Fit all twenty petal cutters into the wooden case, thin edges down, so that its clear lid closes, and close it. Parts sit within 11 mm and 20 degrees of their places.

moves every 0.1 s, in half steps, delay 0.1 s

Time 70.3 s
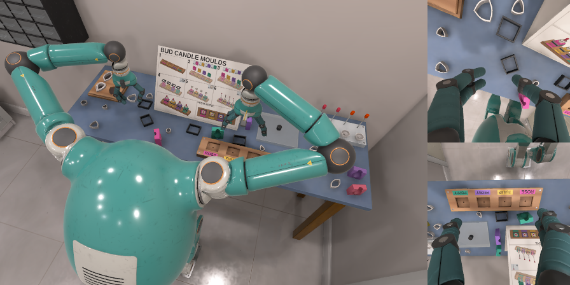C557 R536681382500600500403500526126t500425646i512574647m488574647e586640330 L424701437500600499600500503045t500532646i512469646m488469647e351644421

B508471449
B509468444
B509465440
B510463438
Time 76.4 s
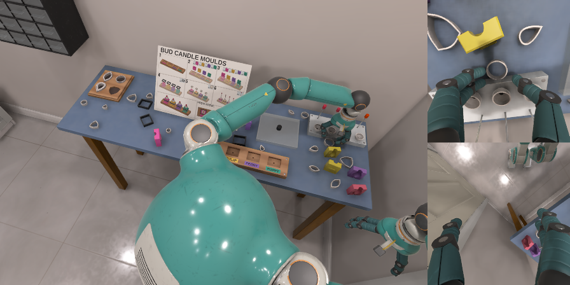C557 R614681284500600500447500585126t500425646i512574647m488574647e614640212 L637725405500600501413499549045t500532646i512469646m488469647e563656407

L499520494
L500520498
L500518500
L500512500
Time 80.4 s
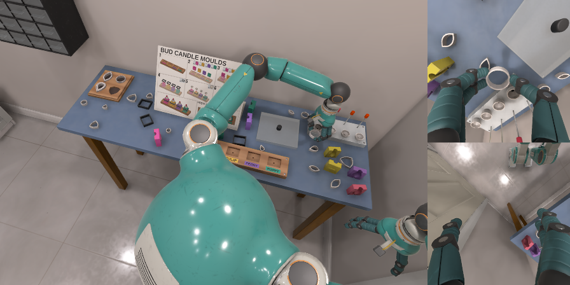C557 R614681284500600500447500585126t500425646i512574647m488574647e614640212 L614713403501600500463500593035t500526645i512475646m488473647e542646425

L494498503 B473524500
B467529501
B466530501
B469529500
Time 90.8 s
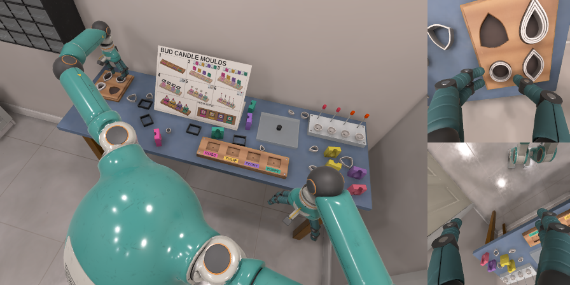C557 R563681304500600500433500574126t500425646i512574647m488574647e576640233 L391717494501600501413500549049t500534646i512468646m488467646e382648420

L561492409e444510446
L565496395e445510439
L566500382e454506443
L568502378e462506448
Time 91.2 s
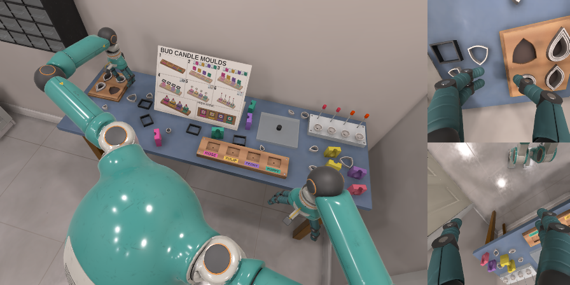C557 R563681304500600500433500574126t500425646i512574647m488574647e576640233 L403714476500600502413499549049t500534646i512467646m488467646e370650408

L572502380e471504457
L577502393e488502479
L583502407e502498502
L581504425e512496517
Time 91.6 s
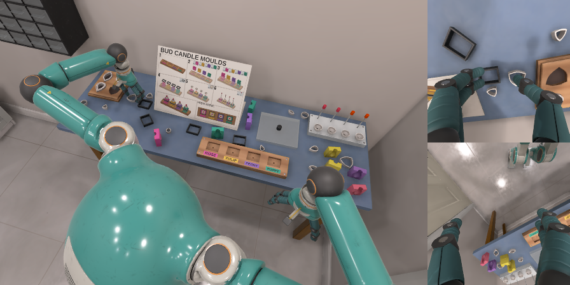C557 R563681304500600500433500574126t500425646i512574647m488574647e576640233 L418714452501600502413499549049t500534646i512467646m488467646e364651399

L570506440e519496526
L550512461e517498524
L532516477
L517514488498500500500
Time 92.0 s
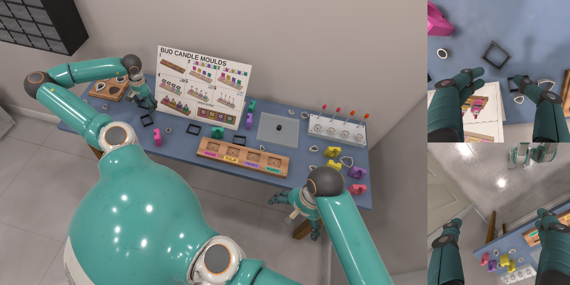C557 R563681304500600500433500574126t500425646i512574647m488574647e576640233 L433715439501600502413500549049t500534646i512467646m488467646e367650403

L506506495
hold
hold
hold
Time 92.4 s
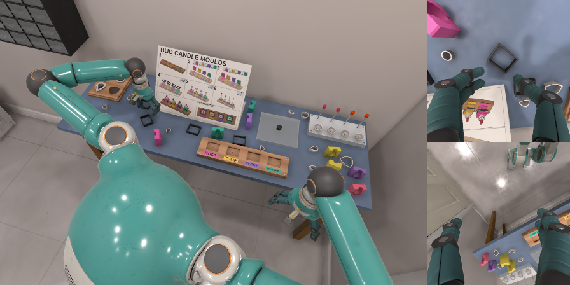C557 R563681304500600500433500574126t500425646i512574647m488574647e576640233 L435717437501600501413500549049t500534646i512467646m488467646e368649405

B502497500
B505492500
L502500500 B509486500
B513480500
B516475500
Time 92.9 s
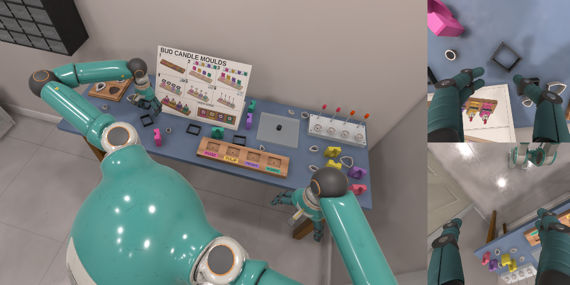C557 R566681303500600500433500574126t500425646i512574647m488574647e580640232 L438717436501600501413500549049t500534646i512467646m488467646e371649404

B519470500
B521467500
B522465500
B522465500
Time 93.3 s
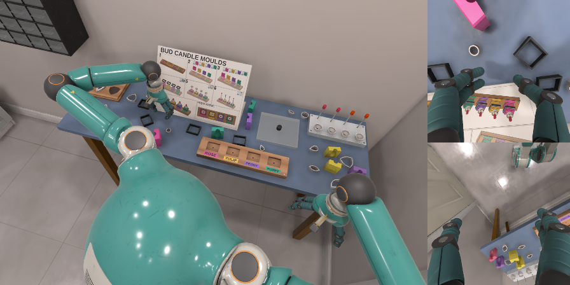C557 R580681299500600500433500574126t500425646i512574647m488574647e594640228 L452717432501600501413500549049t500534646i512467646m488467646e385649400

B522465500
B521466500
B520468500
B518472500
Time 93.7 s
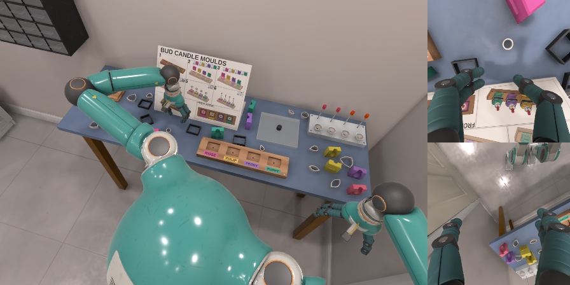C557 R598681294500600500433500574126t500425646i512574647m488574647e611640223 L470717427501600501413500549049t500534646i512467646m488467646e402649395

B515476500
B512481500
B508487500
B504493500
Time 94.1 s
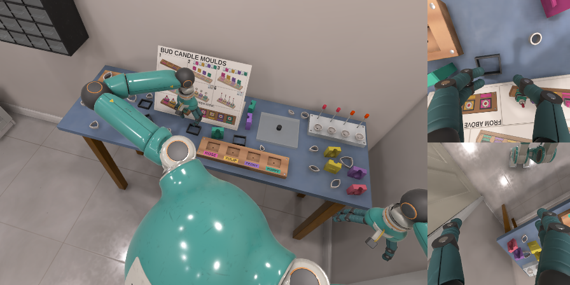C557 R610681291500600500433500574126t500425646i512574647m488574647e623640220 L482717424500600501413500549049t500534646i512467646m488467646e415649391

hold
hold
hold
hold
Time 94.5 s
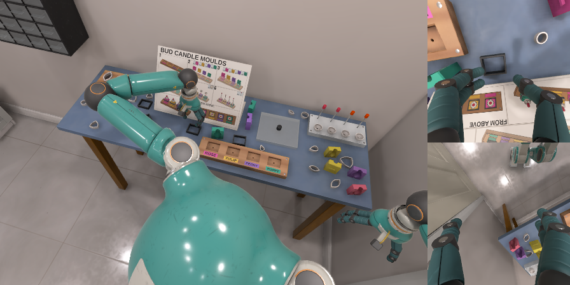C557 R612681290500600500433500574126t500425646i512574647m488574647e625640219 L484717423501600501413500549049t500534646i512467646m488467646e417649391

hold
L504478498t500506500i500494500m500494500
L510458495
L531450485500504500500
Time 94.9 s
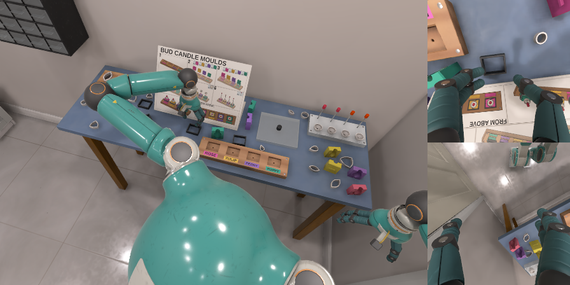C557 R612681290500600500433500574126t500425646i512574647m488574647e625640219 L484716423501600501413500549051t500535646i512467646m488466646e417649391

L555454472500508500500
L584466459500516500500
L605482449500524500500
L617492441500536500500
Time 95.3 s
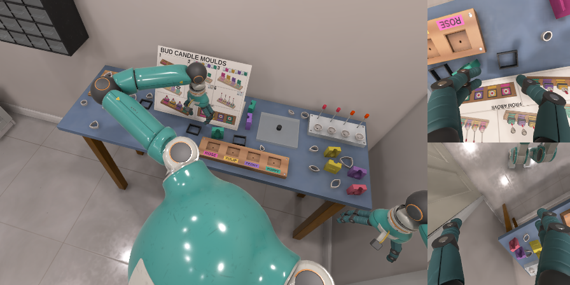C557 R612681290500600500433500574126t500425646i512574647m488574647e625640219 L495706418501600501416500554060t500540646i512462646m488462646e423647398

L620498441500544500500
L620500441500550500500
L620500441500552500500e637478560
L620498441498552500500
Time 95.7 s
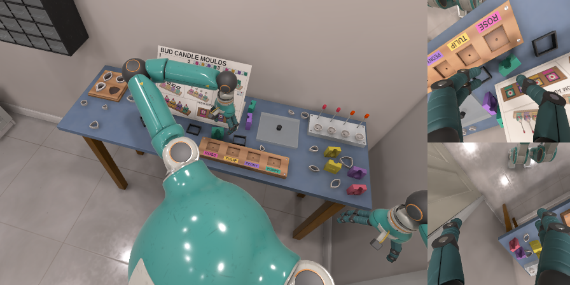C557 R612681290500600500433500574126t500425646i512574647m488574647e625640219 L521705405500600501436499577061t500540646i512462646m488462646e446644415

L618498441500552498500
L618500439500552498500
L620500441500552498500
L620500441500552500500e644494489
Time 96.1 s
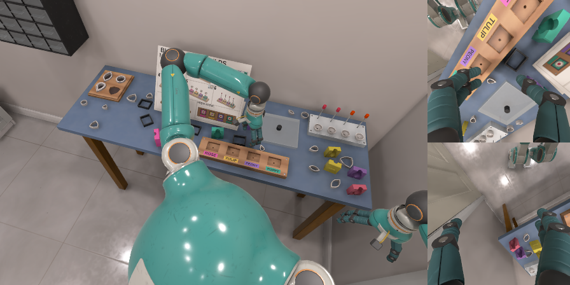C557 R612681290500600500433500574126t500425646i512574647m488574647e625640219 L546705392501600500470500595061t500540646i512462646m488462646e478640422

L620500439500552500500e638496475
L620498439500552498500e631500464
L618500441500552498500
L618498441500552498500
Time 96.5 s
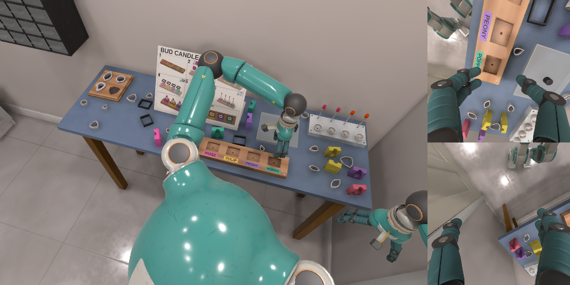C557 R612681290500600499433500574126t500425646i512574647m488574647e625640219 L572705379500600500508500600061t500540646i512462646m488462646e508640418

L618500441500552500500
L618500441500552498500
L620502439500550498500
L617504441500546498500
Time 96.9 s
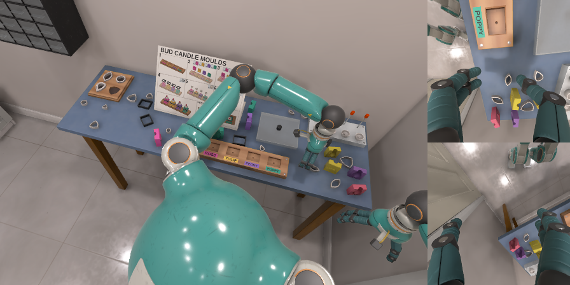C557 R612681290500600500433500574126t500425646i512574647m488574647e625640219 L598705367500600499546501589061t500540646i512462646m488462646e533643404

L613510444500540498500
L601520451502530498500
L586534459502520498500
L560546474502512498500
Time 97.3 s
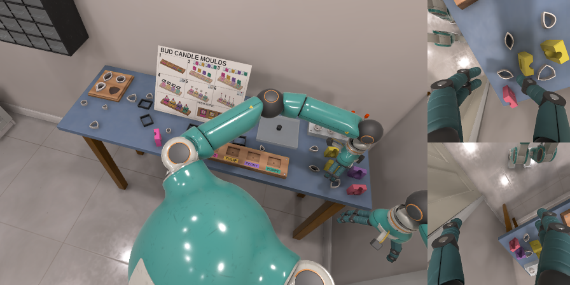C557 R612681290500600500433500574126t500425646i512574647m488574647e625640219 L622708355500600499570501572061t500540646i512462646m488462646e552650382

L535554486500506498500
L518546496
L508532499
L502516500
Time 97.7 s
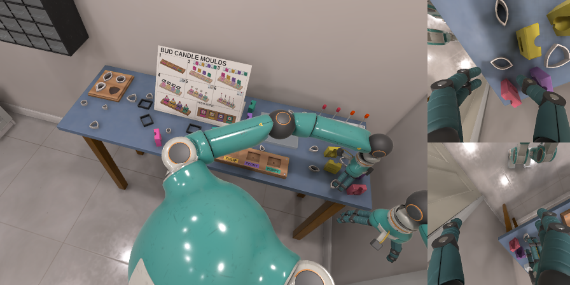C557 R612681290500600500433500574126t500425646i512574647m488574647e625640219 L631718350500600499574501567061t500540646i512462646m488462646e559657370

L502508500
hold
hold
hold
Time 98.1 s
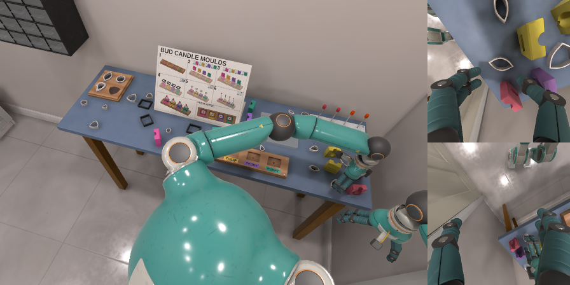C557 R612681290500600500433500574126t500425646i512574647m488574647e625640219 L631720350501600499574500567061t500540646i512462646m488462646e559659369

L499514506
L499524510500498500500
L501522512
L501514510500498500500
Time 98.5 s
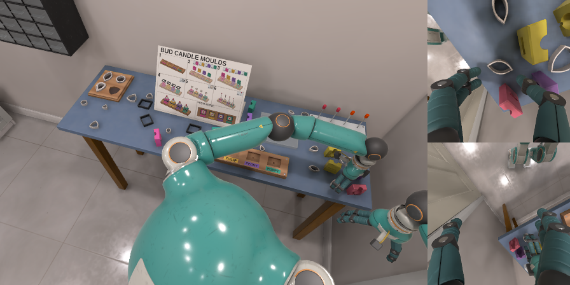C557 R612681290500600500433500574126t500425646i512574647m488574647e625640219 L631723352500600499573500568061t500540646i512462646m488462646e559660370

L501514510500496500500
L501518510
L501522506
L500520502
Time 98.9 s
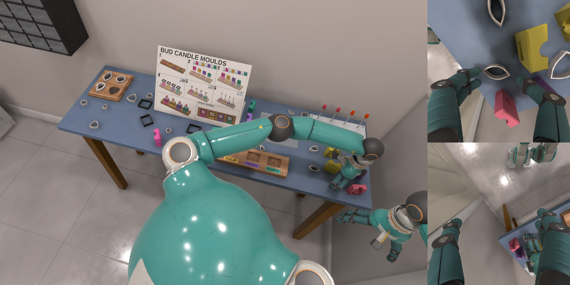C557 R612681290500600500433500574126t500425646i512574647m488574647e625640219 L632727354500600499572500569061t500540646i512462646m488462646e559662371

L500514500
L500510500
L500506500
hold
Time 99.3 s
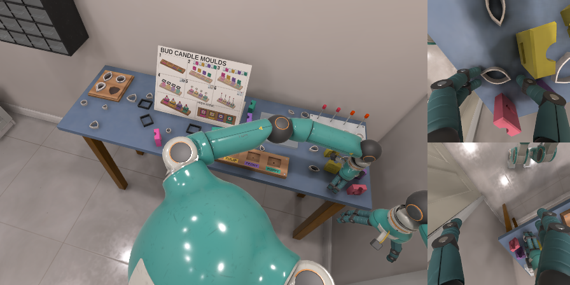C557 R612681290500600500433500574126t500425646i512574647m488574647e625640219 L632730354500600499572500569061t500540646i512462646m488462646e559664371

hold
Lt500496500i500504500m500504500
Lt500495500i500505500m500505500
Lt500495500
Lt500495500i500505500m500505500
Lt500495500i500505500m500504500
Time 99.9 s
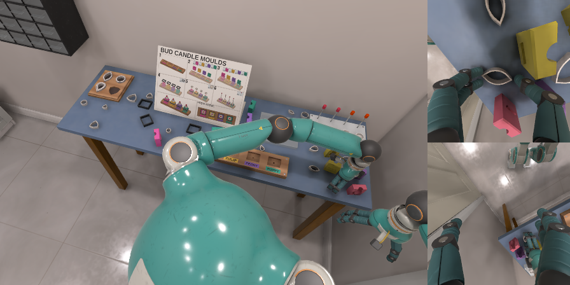C557 R612681290500600500433500574126t500425646i512574647m488574647e625640219 L632730354500600499572500569053t500536646i512466646m488466646e559664371

Lt500495500i500505500m500504500
Lt500495500i500505500m500504500
Lt500495500i500505500m500504500
Lt500499500i500501500m500500501
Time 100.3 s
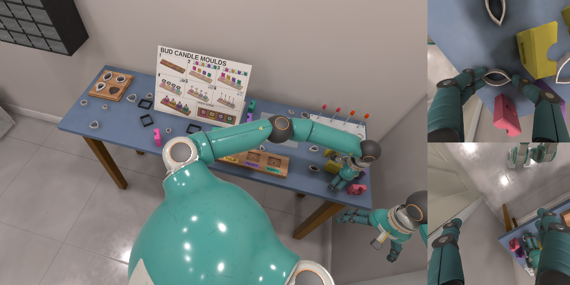C557 R612681290500600500433500574126t500425646i512574647m488574647e625640219 L632730354501600499572500569042t500530646i512471647m488470646e559664371

Lt500496499i500502500m500502500
hold
Lt500495499i500503499m500504499
Lt500496499
hold
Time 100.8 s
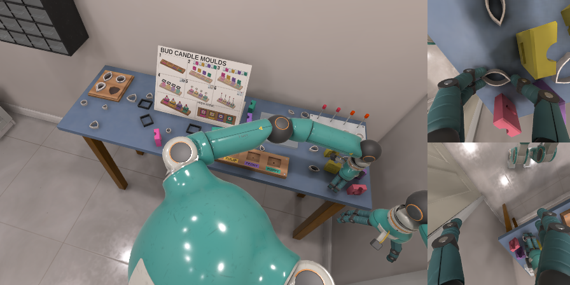C557 R612681290500600500433500574126t500425646i512574647m488574647e625640219 L632730354501600499572500569041t500529646i512471647m488470647e559664371

hold
L500480498
L500456500
L498428504
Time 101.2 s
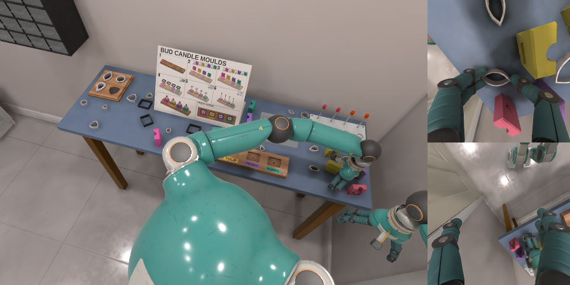C557 R612681290500600500433500574126t500425646i512574647m488574647e625640219 L632729354500600499572500569041t500529646i512472646m488470646e559663371

L495414509
L490416521
L484428538
L473450567
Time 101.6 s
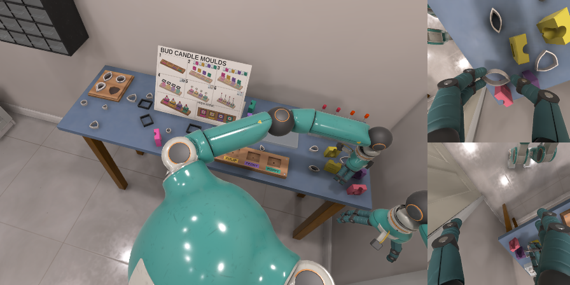C557 R612681290500600500433500574126t500425646i512574647m488574647e625640219 L631712356501600499572500569041t500529646i512471646m488470646e557654373

L462470595
L457488607
L457500603
L463512588
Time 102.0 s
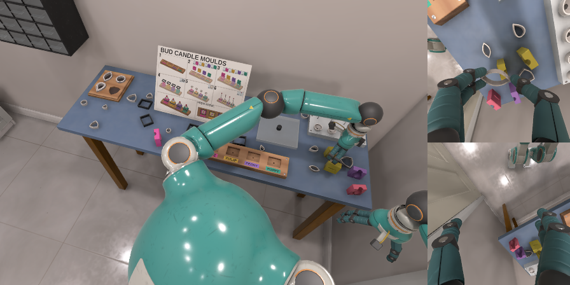C557 R612681290500600500433500574126t500425646i512574647m488574647e625640219 L623704374501600499572500569041t500529646i512472646m488470646e549649387

L472524573
L481540548
L489552525
L495552511
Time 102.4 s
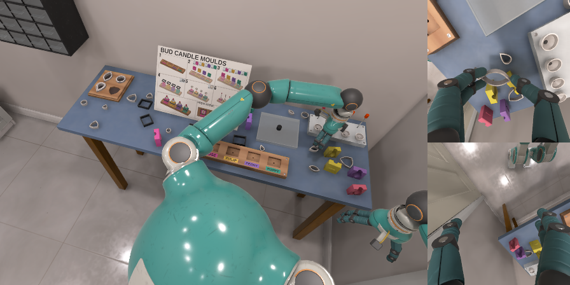C557 R612681290500600500433500574126t500425646i512574647m488574647e625640219 L617709390501600499572500569041t500529646i512472646m488470646e542652398

L500540504
L500522500
hold
L500500500
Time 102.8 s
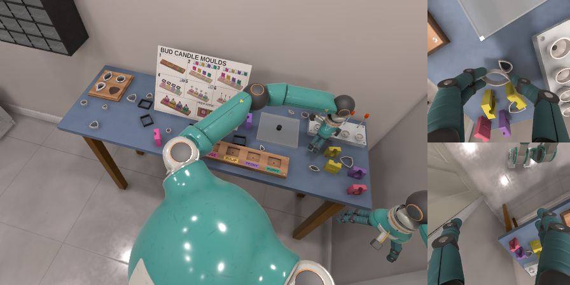C557 R612681290500600500433500574126t500425646i512574647m488574647e625640219 L616718391500600499572501569041t500529646i512472646m488470646e542656399

hold
B500501500
B498503500
L500500500 B495508500
B491514500
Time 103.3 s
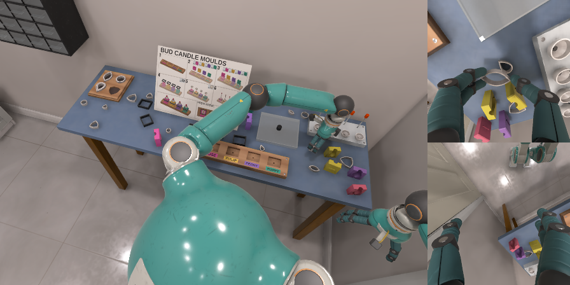C557 R611681290500600500433500574126t500425646i512574647m488574647e625640219 L616718391500600499572501569041t500529646i512472646m488470646e541656399

B488519500
B485524500
B483529500
B481532500
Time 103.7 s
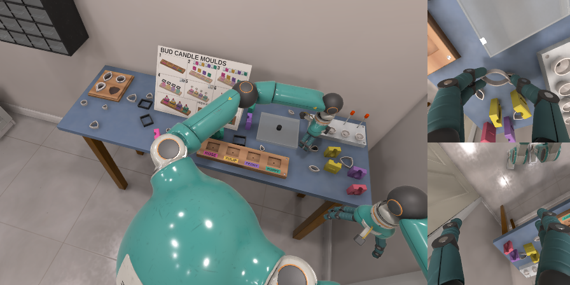C557 R601681293500600500433500574126t500425646i512574647m488574647e616640222 L606718394500600499572501569041t500529646i512472646m488470646e533656402

B480534500
B479536500
B478537500
B478536500
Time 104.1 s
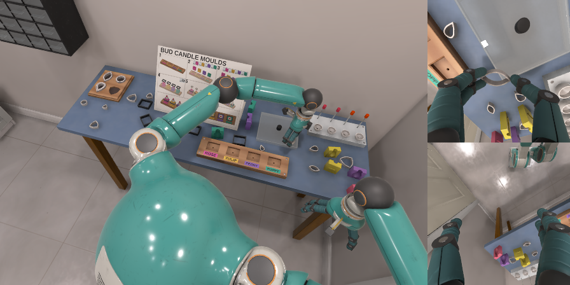C557 R584681299500600500433500574126t500425646i512574647m488574647e600640227 L589718400500600499572501569041t500529646i512472646m488470646e516656407

B479534500
B480532500
B482530500
B484526500
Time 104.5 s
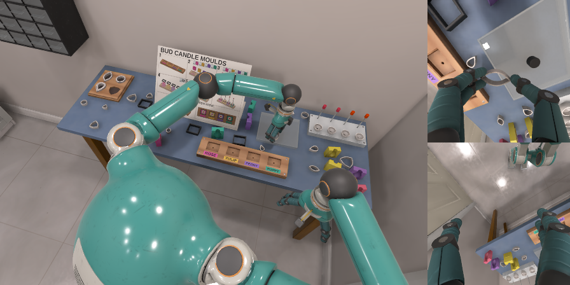C557 R568681303500600500433500574126t500425646i512574647m488574647e583640232 L572718404500600499572500569041t500529646i512472646m488470646e500656412

B487521500
B490516500
B494511500
hold
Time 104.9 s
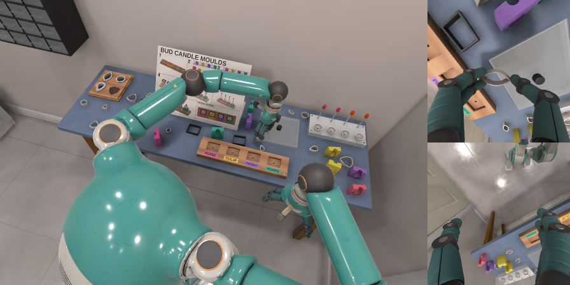C557 R558681306500600500433500574126t500425646i512574647m488574647e572640235 L563718407501600499572500569041t500529646i512472646m488470646e489656415

hold
hold
hold
hold
